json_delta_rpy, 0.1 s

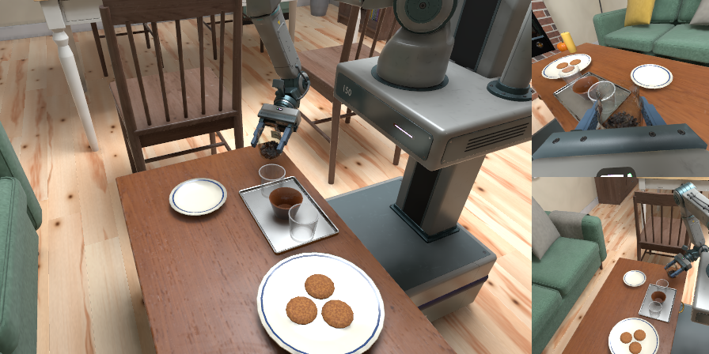R 319 -190 100, 67 60 -43, 66 -75 -3, 66. Camera 690 623 683, -33 -72 -61, -91 41 1

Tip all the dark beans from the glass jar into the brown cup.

{"arm": {"position": {"x": -2.2, "y": 11.0, "z": 4.4}, "rotation": {"roll": -2.3, "pitch": 3.4, "yaw": 1.0}, "grip": 0.51}}
